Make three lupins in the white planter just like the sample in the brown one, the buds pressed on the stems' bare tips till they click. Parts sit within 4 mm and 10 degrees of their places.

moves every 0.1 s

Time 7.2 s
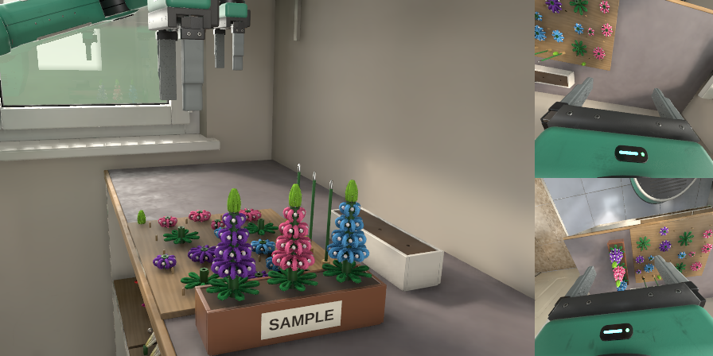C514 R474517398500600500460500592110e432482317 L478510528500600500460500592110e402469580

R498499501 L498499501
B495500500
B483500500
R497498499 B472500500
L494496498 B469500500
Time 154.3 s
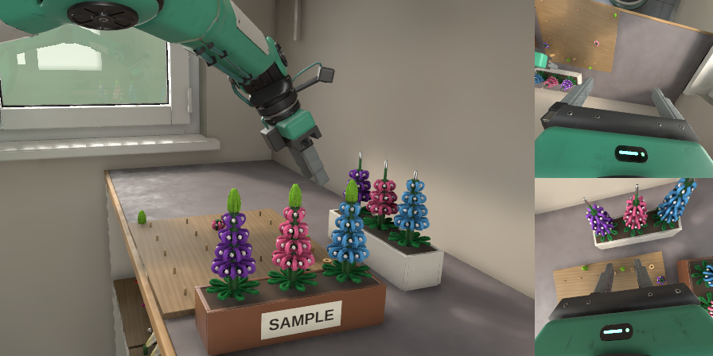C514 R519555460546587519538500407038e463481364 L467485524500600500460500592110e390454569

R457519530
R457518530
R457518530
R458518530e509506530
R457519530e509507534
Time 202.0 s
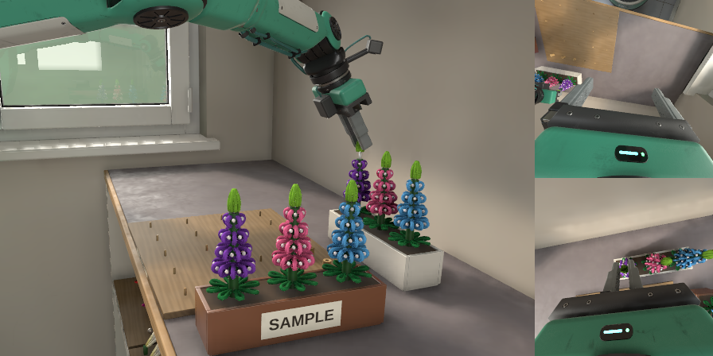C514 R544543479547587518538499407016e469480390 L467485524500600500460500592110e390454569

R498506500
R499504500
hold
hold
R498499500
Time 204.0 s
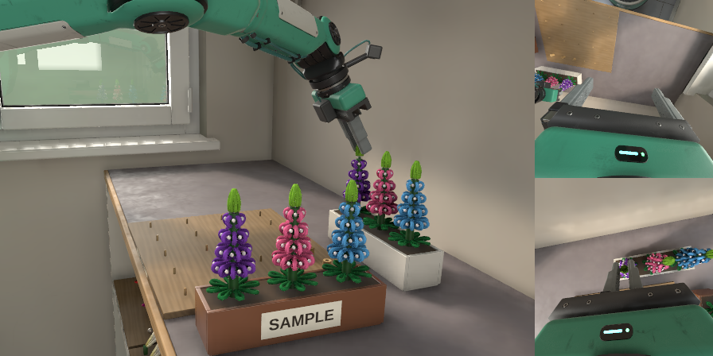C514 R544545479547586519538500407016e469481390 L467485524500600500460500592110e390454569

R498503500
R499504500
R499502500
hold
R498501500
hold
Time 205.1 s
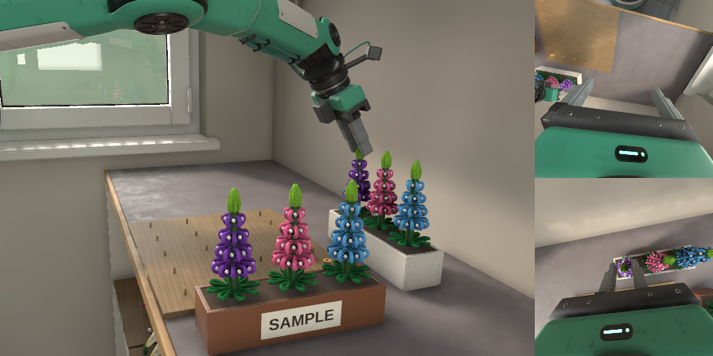C514 R543544479546587518538500407028e469481389 L468485524500600500460500592110e390454569

R477476492e494483485
R469475489
R461480486
R455487485500500500500
R454492484
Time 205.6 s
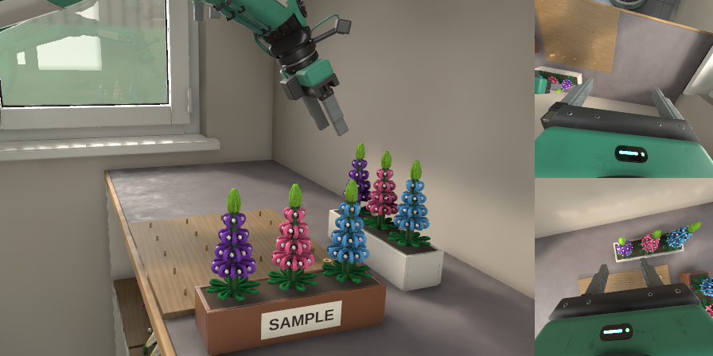C514 R529535473547587519538500407060e465472376 L467485524500600500460500592110e390454569

R456494485
R467495488e493494483
R478497493e495494490
R489498497e498497497
Re501502501
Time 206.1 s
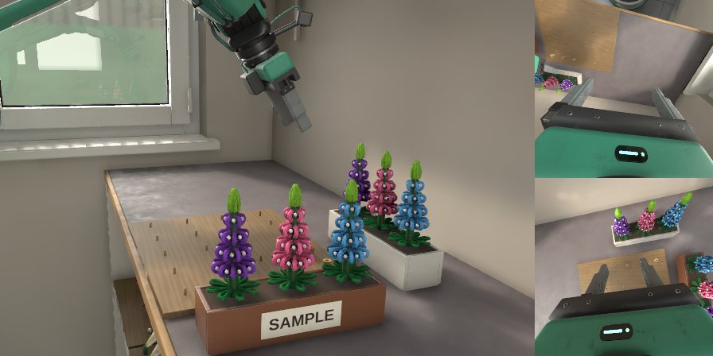C514 R512532466547586519538500407060e461469367 L467485524500600500460500592110e390454569

hold
hold
hold
hold
hold
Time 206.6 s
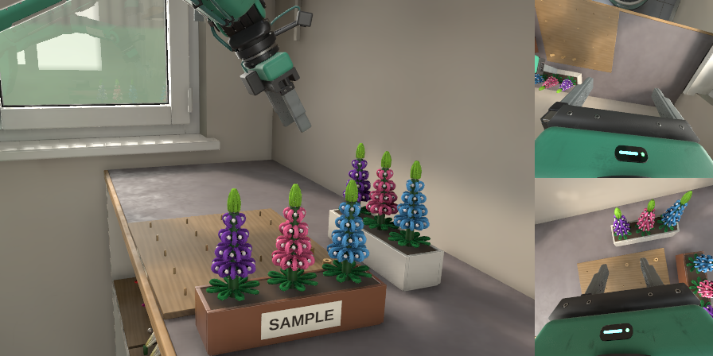C514 R512532466546587518538500407060e461470367 L467485524500600500460500592110e390454569

hold
hold
hold
hold
hold
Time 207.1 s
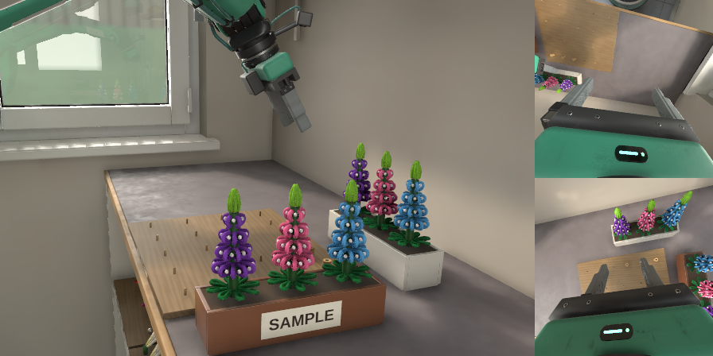C514 R512532466546587518538500407060e461470367 L467485524500600500460500592110e390454569

done
